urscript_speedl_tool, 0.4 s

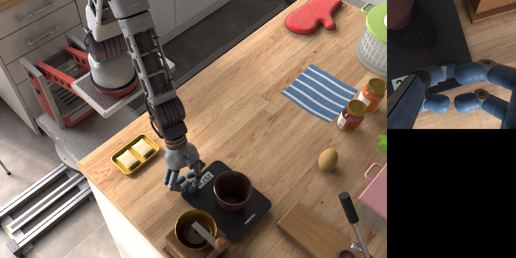R -5 1021 538, 25 87 -43, -86 0 -50, 0, tips 0 1 147, 18 11 108, -18 11 109, -18 -11 109. Camera 1054, 0 81 59, 100 0 0

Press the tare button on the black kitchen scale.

speedl(in_tool([0.003, 0.000, -0.006, 0.00, 0.00, 0.00]), a=5)
rq_move(255)
set_thumb([0.000, 0.000, 0.000])
set_index([0.000, 0.000, 0.000])
set_middle([0.000, 0.000, 0.000])
set_ring([0.000, 0.000, 0.000])
